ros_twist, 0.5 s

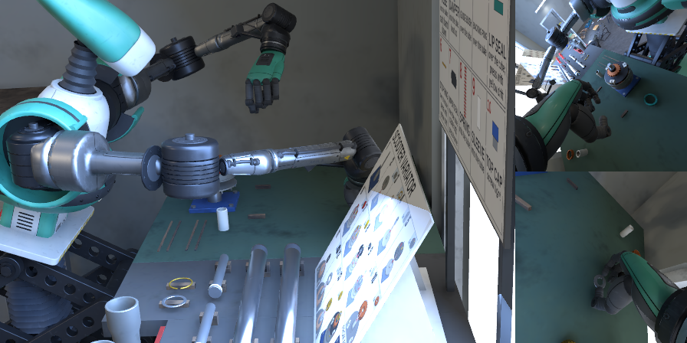R 665 -34 -5, 1 0 -100, 0 100 0, 14, tips 17 26 106, 18 66 107, 7 44 74, -10 40 66, -21 39 59. L 468 217 174, 1 1 -100, 34 94 1, 15, tips 17 -25 106, 17 -68 107, 6 -43 74, -10 -40 66, -22 -39 59. Base. Camera 623 -1530 626, -9 94 -32, 99 7 -7

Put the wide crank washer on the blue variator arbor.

right_twist: {linear: {x: 0.001, y: 0.000, z: 0.001}, angular: {x: 0.00, y: 0.00, z: 0.00}}
right_gripper: {position: 0.000}
right_thumb: {thumb_x: 0.001, thumb_y: 0.005, thumb_z: -0.002}
right_index: {index_x: 0.001, index_y: -0.006, index_z: -0.002}
right_middle: {middle_x: 0.000, middle_y: 0.000, middle_z: -0.008}
right_ring: {ring_x: 0.000, ring_y: 0.000, ring_z: -0.007}
right_little: {little_x: 0.002, little_y: 0.002, little_z: -0.007}
left_twist: {linear: {x: 0.000, y: 0.000, z: 0.000}, angular: {x: 0.00, y: 0.00, z: 0.00}}
left_gripper: {position: 0.015}
left_thumb: {thumb_x: 0.000, thumb_y: 0.000, thumb_z: 0.000}
left_index: {index_x: 0.000, index_y: 0.000, index_z: 0.000}
left_middle: {middle_x: 0.000, middle_y: 0.000, middle_z: 0.000}
left_ring: {ring_x: 0.000, ring_y: 0.000, ring_z: 0.000}
left_little: {little_x: 0.000, little_y: 0.000, little_z: 0.000}
cmd_vel: {linear: {x: 0.000, y: 0.000}, angular: {z: 0.000}}
